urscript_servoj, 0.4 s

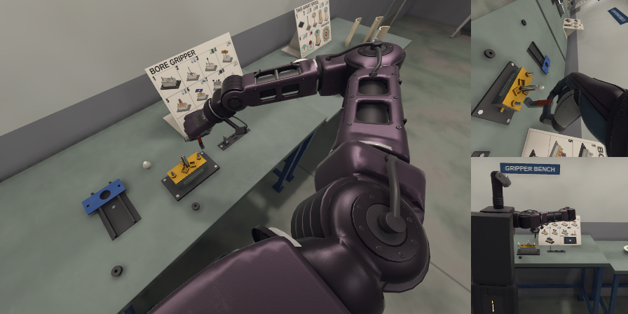R joints 97 67 -112 120 84 -31 -36, 467 -165 193, 41 -5 -91, 16 99 1, 3, tips 15 27 90, 16 47 92, 5 38 54, -9 35 48, -18 34 44. Torso joints 758. Base. Camera 108 -44 617, 45 -33 -83, -60 -80 0
servoj([1.6977, 1.1682, -1.9524, 2.0883, 1.4721, -0.5472, -0.6267])
rq_move(245)
set_thumb([0.015, 0.027, 0.090])
set_index([0.016, 0.047, 0.092])
set_middle([0.005, 0.038, 0.054])
set_ring([-0.009, 0.035, 0.048])
set_little([-0.018, 0.034, 0.044])
set_torso([0.758])
set_base([0.000, 0.000, 0.0000])

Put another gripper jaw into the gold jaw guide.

servoj([1.6976, 1.1728, -1.9526, 2.0883, 1.4784, -0.5466, -0.6346])
rq_move(255)
set_thumb([0.016, 0.031, 0.088])
set_index([0.016, 0.044, 0.090])
set_base([0.006, 0.097, -0.1080])
